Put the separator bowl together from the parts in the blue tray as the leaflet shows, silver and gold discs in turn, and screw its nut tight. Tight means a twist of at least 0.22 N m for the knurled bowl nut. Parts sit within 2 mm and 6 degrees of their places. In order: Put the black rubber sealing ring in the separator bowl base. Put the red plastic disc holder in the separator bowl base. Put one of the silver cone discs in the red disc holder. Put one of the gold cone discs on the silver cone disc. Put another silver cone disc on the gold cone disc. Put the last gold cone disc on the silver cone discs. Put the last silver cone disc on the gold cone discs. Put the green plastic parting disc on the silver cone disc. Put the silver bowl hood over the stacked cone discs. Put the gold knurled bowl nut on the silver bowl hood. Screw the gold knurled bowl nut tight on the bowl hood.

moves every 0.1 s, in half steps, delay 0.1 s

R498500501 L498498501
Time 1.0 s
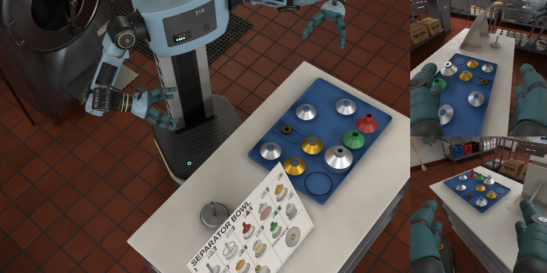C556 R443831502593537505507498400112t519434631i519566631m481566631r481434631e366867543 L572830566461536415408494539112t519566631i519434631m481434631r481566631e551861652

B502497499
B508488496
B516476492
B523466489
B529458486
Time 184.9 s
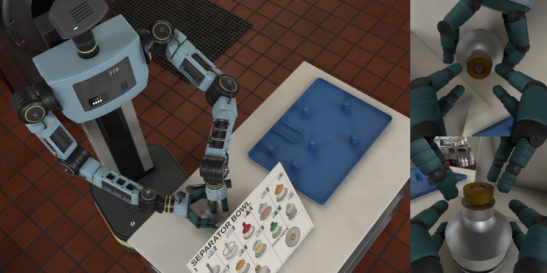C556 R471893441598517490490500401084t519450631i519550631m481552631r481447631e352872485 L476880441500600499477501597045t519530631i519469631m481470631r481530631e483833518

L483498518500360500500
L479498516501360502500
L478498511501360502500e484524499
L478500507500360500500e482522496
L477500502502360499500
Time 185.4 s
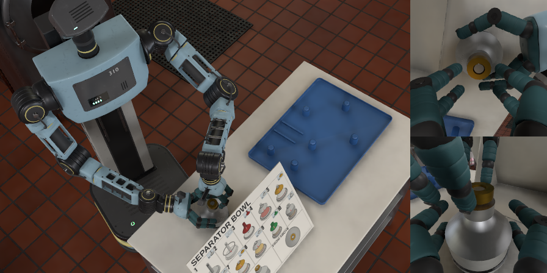C556 R471893441598517490490500401084t519450631i519550631m481552631r481447631e352872485 L473880445500600500406500533045t519530631i519470631m481470631r481530631e481839520

L476500498500360500500
L478498494500360500500
L477498490500360500500
L483500490502384499500
L488500494502428499500
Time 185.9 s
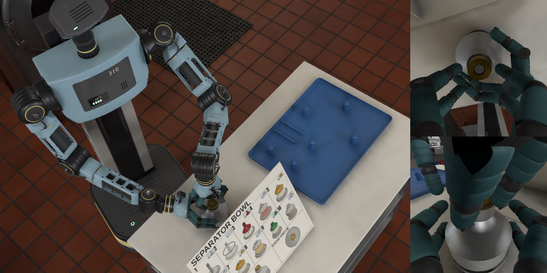C556 R471893441598517490490500401084t519450631i519550631m481552631r481447631e352872485 L468880444499600500421499438045t519530631i519470631m481470631r481530631e476844518

hold
L497498500499490498500
L498498501
hold
L498498501500500500500
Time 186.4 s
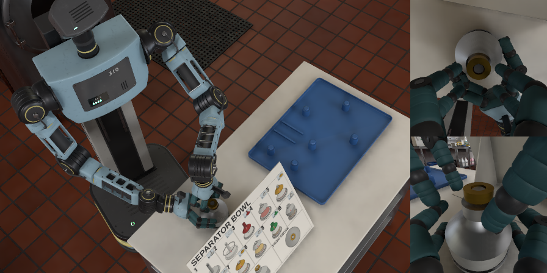C556 R471893441598517490490500401084t519450631i519550631m481552631r481447631e352872485 L467880443500600500445500417045t519530631i519470631m481470631r481530631e473846516

hold
L498498501
Lt500495500i500506500m500505500r500494500
Lt500497500i500504500m500504500r500496500
Lt500488497i500519495m500519495r500481495
Lt500496500i500505500m500504500r500495500
Lt500497501i500503501m500503501r500497501
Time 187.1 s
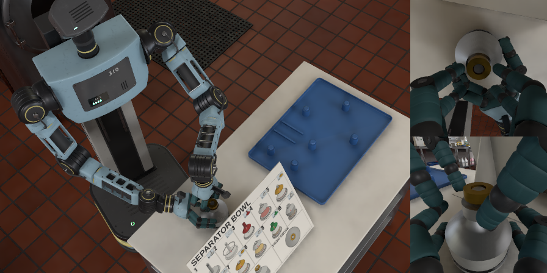C556 R471893441598517490490500401084t519450631i519550631m481552631r481447631e352872485 L467880443500600500445500417033t519525630i519476630m481476630r481524630e473846516

Lt500497500i500507499m500503500r500497500
Lt500485495i500525490m500522491r500478491
Lt500475488i500539478m500536479r500464479
Lt500473487i500540475m500533479r500467479
Lt500473488i500540477m500523486r500477486
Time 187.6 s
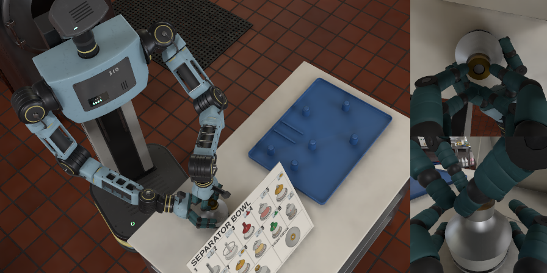C556 R471893441598517490490500401084t519450631i519550631m481552631r481447631e352872485 L467880443500600500445500417025t519521630i519480630m481495625r481505625e473846516

L497498502t500476490i500537480m500520489r500480489
Lt500477491i500536481m500518490r500482490
L498498504500508500500t500479492i500534483m500516491r500484491
L503500508500544500500t500480493i500531485m500514492r500486492
L508500511500586500500t500482494i500529487m500512493r500487493e528482511
L514500512500618500500t500483494i500528488m500511494r500489494
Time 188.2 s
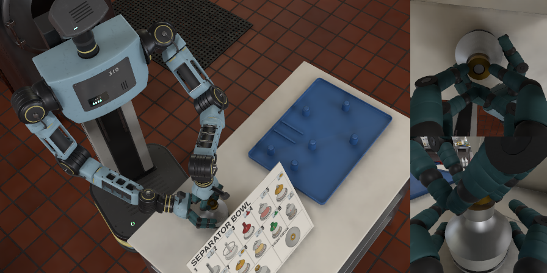C556 R471893441598517490490500401084t519450631i519550631m481552631r481447631e352872485 L467880443500600500435500424025t519521630i519480630m481495626r481505626e473846517

L517500512500634500500t500484495i500527489m500510495r500490495
L519502508498638501500t500485495i500525490m500509496r500491496
L521502504500640500500i500524490m500508496r500492496
L522500499500640500500t500486496i500523491m500507497r500493497
L521500494500640500500t500487496i500522492m500506497r500494497
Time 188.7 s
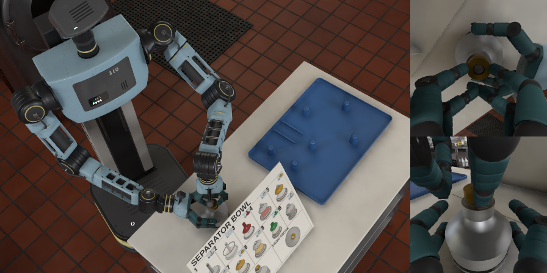C556 R471893441598517490490500401084t519450631i519550631m481552631r481447631e352872485 L471881445500600500400500509026t519521630i519479631m481494626r481506627e480841520

L518500491500640500500m500505497r500495497
L516500488500640500500t500488497i500521493m500505498
L512502483500640500500i500520493m500504498r500496498e509466486
L508500481500640500500
L506500481500640500500i500519493
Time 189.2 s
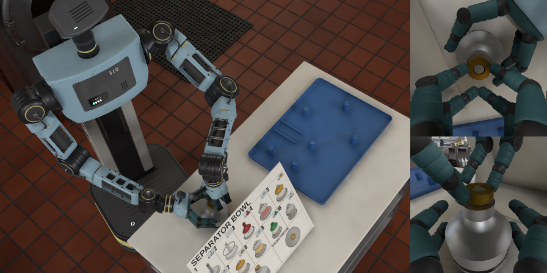C556 R471893441598517490490500401084t519450631i519550631m481552631r481447631e352872485 L475881442500600500454500589026t519521630i519479631m481494627r481506626e483835519

L500500480500640500500t499489497m500503499r500497499
L496502481499640498500i500518494m500502499r500498499
L493502480499640498500t500490497i500517494m500501499r500499499
L487500482499640498500i500516495m500501500
L485500484499640498500t500491498m500501500r500499500
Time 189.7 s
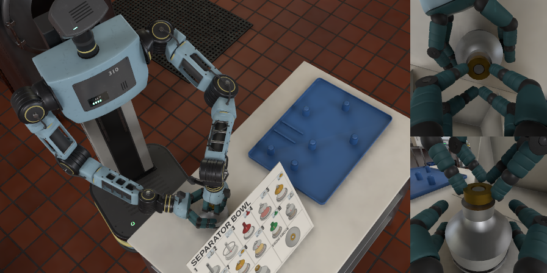C556 R471893441598517490490500401084t519450631i519550631m481552631r481447631e352872485 L475881438499600500550500587026t519521630i519479631m481493627r481507627e483830515

L482502489499640498500t500490497r500498499
L478502491499640498500i500517494m500502499
L476502495499640498500t499491497r500498499e497484490
L477502500500640500500
L476502505500640500500i501516495m500501500r500499500
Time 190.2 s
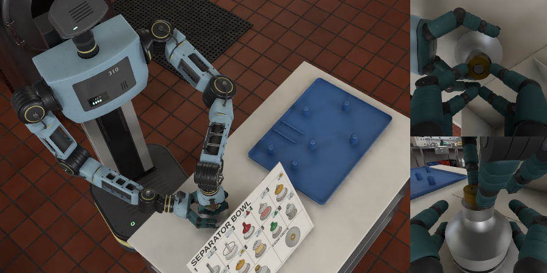C556 R471893441598517490490500401084t519450631i519550631m481552631r481447631e352872485 L471881436500600500600500505026t519521630i519479631m481493627r481507627e481827512

L479502508500640500500t500490497i501518494m500502499r500497499
L480500513499642498500t500489497i501519493m500503498
L482500516499642498500m500504498r500496498
L484500519500640500500t500490497
L490500520500632500500
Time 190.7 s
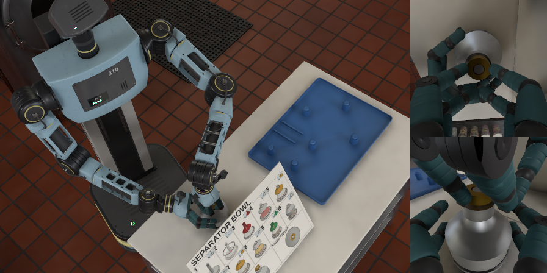C556 R471893441598517490490500401084t519450631i519550631m481552631r481447631e352872485 L467881438500600500558500418026t518521630i519479631m481493627r481507627e482825512

L494500515500596500500
hold
hold
L497500502
L497500502500502500500
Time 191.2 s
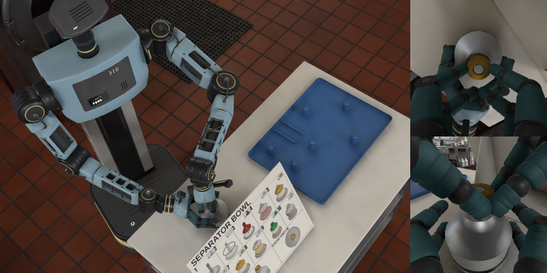C556 R471893441598517490490500401084t519450631i519550631m481552631r481447631e352872485 L466881440500600500510500400026t519521630i519479631m481493627r481506627e484825514

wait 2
L498500501t500495498i500510497m500502499r500498499
Lt500499500i500499500m500499500r500499500
Lt500502500i500498500m500498500r500502500
Lt500504500i500496500m500496500r500504500
Lt500510500i500491500m500485502r500516502
Li500491500m500483503r500518503
Lt500504500i500495500m500484503r500517503
Li500499500m500489502r500511502
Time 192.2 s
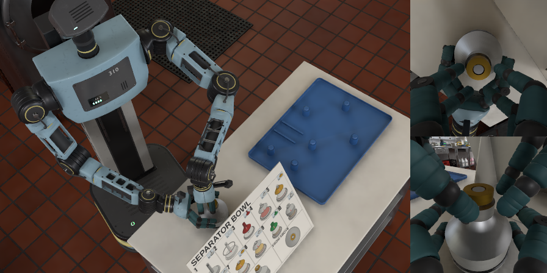C556 R471893441598517490490500401084t519450631i519550631m481552631r481447631e352872485 L466881440500600500509500400043t519530630i519471631m481482628r481518628e484825514

Lt500499501
L498496501m500496501r500504501
hold
hold
L499498498500478500500e498492494
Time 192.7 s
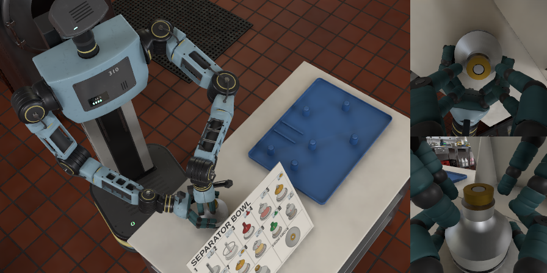C556 R471893441598517490490500401084t519450631i519550631m481552631r481447631e352872485 L466881440500600500509500400045t519530631i519470631m481471631r481529631e484825514

L501498492500436500500
L505498486500400500500
L507498482500378500500
L511500484500370500500
L513500488500366500500
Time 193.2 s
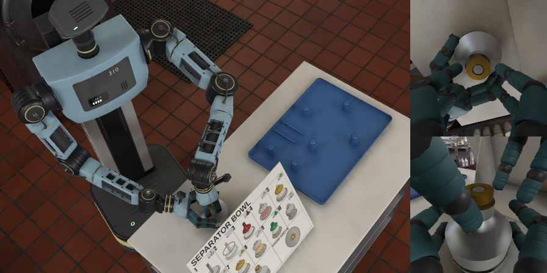C556 R471893441598517490490500401084t519450631i519550631m481552631r481447631e352872485 L467881438500600500552500415044t519530631i519470631m481471631r481530631e483825513

L516500491499366498500
L516498495499366498500
L519498498499366498500
L520498503500366500500e501504504
L519498506500366500500
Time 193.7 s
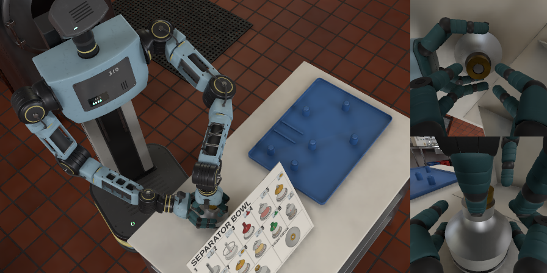C556 R471893441598517490490500401084t519450631i519550631m481552631r481447631e352872485 L471881436500600500600500494044t519530631i519470631m481471631r481530631e481827512

L518498511500366500500
L515500514500366500500
L513500518500366500500
L510500520500366500500
L507498522500366500500
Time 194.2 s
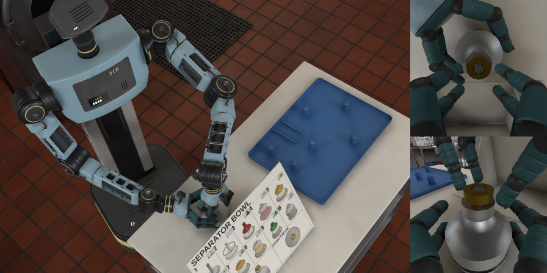C556 R471893441598517490490500401084t519450631i519550631m481552631r481447631e352872485 L474881437500600500562500578044t519530631i519470631m481471631r481530631e482829514

L502498523500366500500e508516517
L500498523500366500500
L492498519500366500500
L484498515500366500500
L478500507500366500500
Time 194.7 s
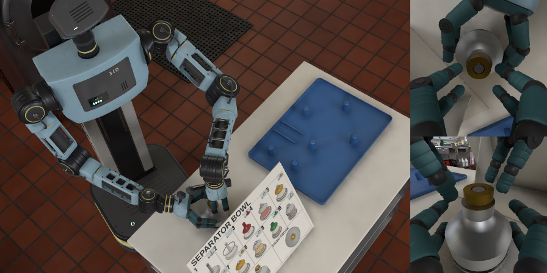C556 R471893441598517490490500401084t519450631i519550631m481552631r481447631e352873485 L475881442500600500471500596044t519530631i519470631m481471631r481530631e484833518

L477500500500366500500
L480500493500366500500
L484500489500366500500e475514484
L489498488500390500500e481506484
L492498493500430500500
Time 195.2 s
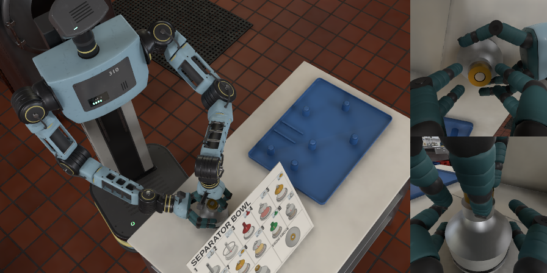C556 R471893441598517490490500401084t519450631i519550631m481552631r481447631e352873485 L472881441500600500405500531044t519530631i519470631m481471631r481530631e480838517

hold
hold
hold
hold
Lt500494500i500506500m500506500r500494500
Lt500487500i500512500m500512500r500488500
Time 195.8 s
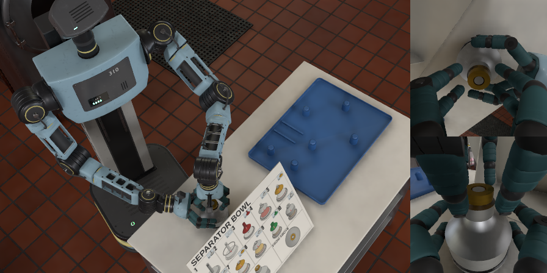C556 R471893441598517490490500401084t519450631i519550631m481552631r481447631e352872485 L471881440500600500400500501044t519530631i519470631m481471631r481530631e478838516

Lt500487500i500512500r500488500
Lt500487500i500512500m500512500r500488500
Lt500494500i500511500m500510500r500490500
Lt500494500i500505500m500505500r500495500
Lt500498500i500505500m500504500r500495500
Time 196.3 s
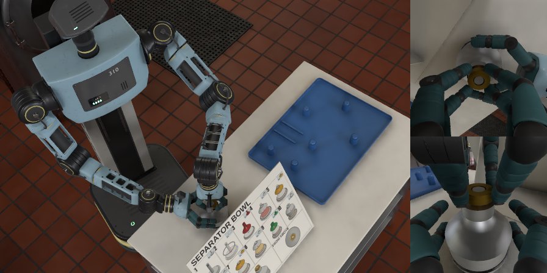C556 R471893441598517490490500401084t519450631i519550631m481552631r481447631e352872485 L471881440500600500400500501013t519514632i519485631m481485631r481515631e478838516

Lt500489495i500513494m500513494r500486494
Lt500482490i500525486m500525486r500475486
Lt500486493i500519490m500519490r500480490
Lt500489495i500517491m500516492r500483491
Lt499488495i500518491m500518491r500481491
L498498501i500520489m500519490r500480489
hold
Li500519490
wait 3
L498498501500508500500
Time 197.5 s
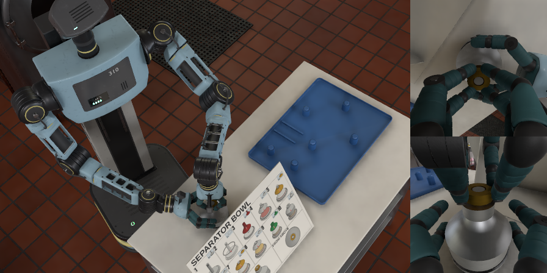C556 R471893441598517490490500401084t519450631i519550631m481552631r481447631e352872485 L471881440500600500400500501005t519510630i519489630m481489630r481511630e478838516

L498498501500544500500
L498500501500586500500
L498500501500620500500
L498500501500634500500t499486493i500522488m500522488r500477488
L500500503500640500500t499484492i500525486m500525486r500475485
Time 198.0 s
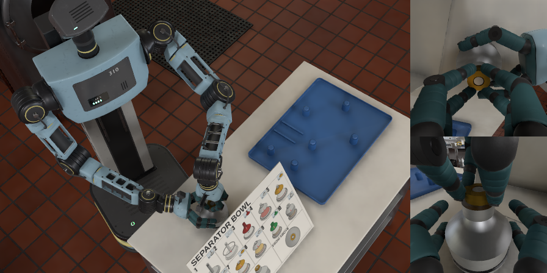C556 R471893441598517490490500401084t519450631i519550631m481552631r481447631e352872485 L471881440500600500412500548005t519510630i519489630m481489630r481511630e479837516

L500500503500640500500t499482491i500527483m500527484r500472483
L498498501500640500500i500528483
L498498501500640500500t499482490m500527483r500471482e512476499
L498498501500640500500
L498498501500640500500
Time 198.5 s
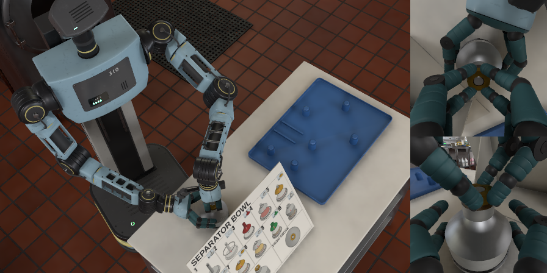C556 R471893441598517490490500401084t519450631i519550631m481552631r481447631e352872485 L471881440500600500493500600004t519509630i519489630m481490630r481511630e482834516

L498498501500640500500i500529482m500528483
L498498501500642500500i500529481m500529482r500470481
L498498501500642500500i500530481
L498498501500640500500
L498498501500640500500
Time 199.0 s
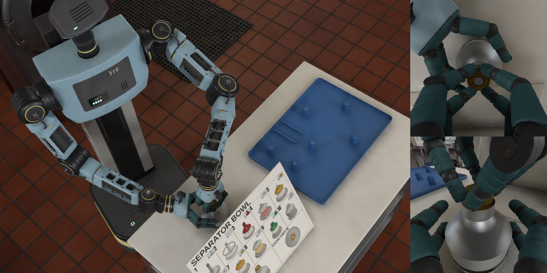C556 R471893441598517490490500401084t519450631i519550631m481552631r481447631e352872485 L471881440500600500580500560004t519509629i519490630m481490630r481511630e484830516

L498498501500638500500e506478495
L498498501500624500500
L498498501500606500500
L498498501499592498500
L498498501499586498500t499485493i501527484m501526485r501472483
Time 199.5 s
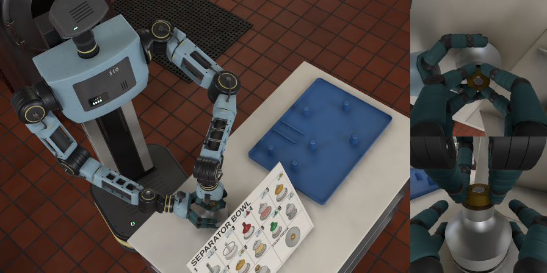C556 R471893441598517490490500401084t519450631i519550631m481552631r481447631e352872485 L471881440500600500597500475003t519509629i519489630m481490630r481511630e485827516

L498498501500584500500t499489495i501521488m501520489r501478488
L498498501500578500500i501522488m501520489r501477487
L498498501500556500500t498487494i501525486m501523487r501474485
Lt498485492i501529482m501526484r501470481
Lt498483491i501532479m501527483r501468479
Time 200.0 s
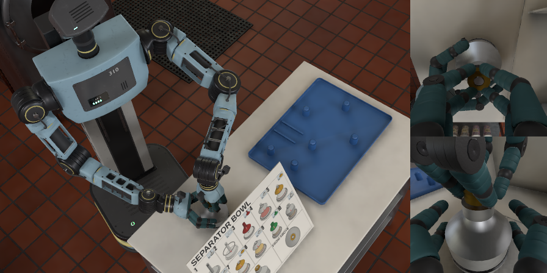C556 R471893441598517490489500401084t519450631i519550631m481552631r481447631e352872485 L471881440500600500572500430003t520508629i519489630m481492629r481511630e485826516

Lt498484492i501530481m501524485r501474483
Li501529482m501522486r501475484
Lt497486493i501528483m501521487r501476485
L500498500499510498500t497487493i501526484m501519488r501478486
L500498500499530498500t497488494i501526485m501519489r501478487
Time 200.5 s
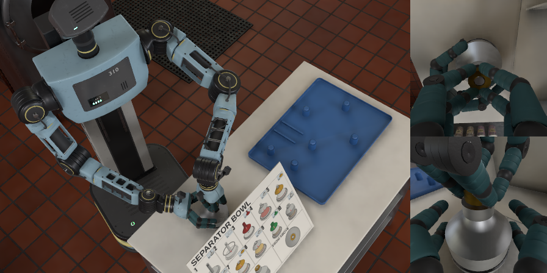C556 R471893440598517490490500401084t519450631i519550631m481552631r481447631e352872485 L471881440500600500569500428002t521508629i519489630m481494628r481508629e485826516

L500498500500548500500i501526485m501518489r501479487
L500496503500558500500t498486494i500525487m500520488r500478488
L500496503500550500500t498488494i500524487
L500496503500532500500i500523488m500517490r500479489
Lt497493496i500521490m500513493r500482491
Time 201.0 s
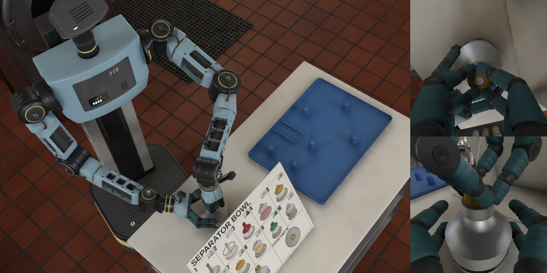C556 R471893441598517489489500401084t519450631i519550631m481552631r481447631e352872485 L471882440500600500543500410000t522503628i519490630m481497627r481508629e485825515

L500496500t497495498i500517493m500509496r500486494
Lt497497499i500514494m500506497r500489495
Lt497499500i500512496m500503499r500491497
L501498502499506498500t497501501i500508498m500499500r500495499
L500498503499526498500t497503501i500506498m500497501r500497499
L500498503500544500500i500505498m500496501r500498499
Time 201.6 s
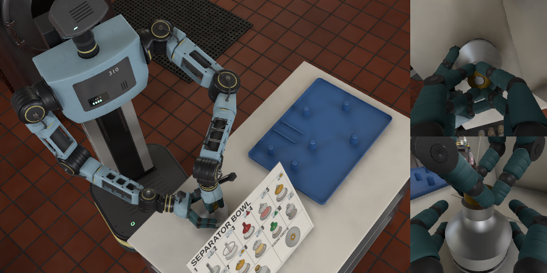C556 R471893440598517489489500401084t519450631i519550631m481552631r481447631e352872485 L471881440500600500540500408000t522503629i519488631m481497628r481509630e485825515

L500498503500542500500t497504502i500504499m500495502r500499500
Li500503499m500494502r500500501
L500498500t497505502m500493502
Li500503499
Lr500501500
